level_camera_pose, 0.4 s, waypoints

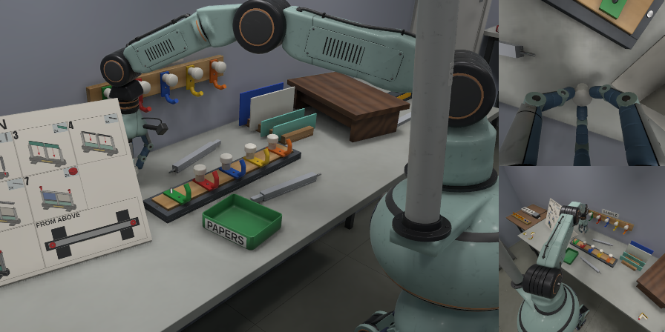R -266 605 1121, 1 100 0, -74 1 -67, 25, tips 0 -20 146, 19 11 146, -17 10 146. Base. Camera 662, 2 47 88, 100 -4 0
R433651530501600500426501433025t500500500i500500500m500500500 B500500500

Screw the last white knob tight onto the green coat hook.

R441639524501600499464499407011t500511495i487492494m513492493 B499500500
